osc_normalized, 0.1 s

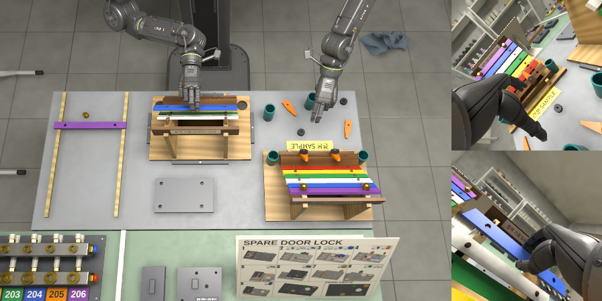R 540 -3 214, 68 1 -74, 74 -1 68, 20, tips 13 22 105, 18 54 106, 4 55 105, -8 34 56, -17 33 50. L 513 372 151, 10 0 -100, -98 20 -10, 81, tips 13 11 103, 20 -89 104, 6 -90 105, -8 -33 56, -18 -33 50. Base. Camera 1049 79 1246, -34 1 -94, 1 100 0

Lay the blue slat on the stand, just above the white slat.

[0.006, -0.001, -0.005, 0.000, 0.000, 0.000, 0.87, 0.000, 0.000, 0.000, 0.000, 0.000, 0.000, 0.000, 0.000, 0.000, 0.000, 0.000, 0.000, 0.000, 0.000, 0.000, 0.000, 0.000, 0.000, 0.000, 0.000, 0.000, -1.00, 0.000, 0.000, 0.000, 0.000, 0.000, 0.000, 0.000, 0.000, 0.000, 0.000, 0.000, 0.000, 0.000, 0.000, 0.000, 0.000, 0.000, 0.000]
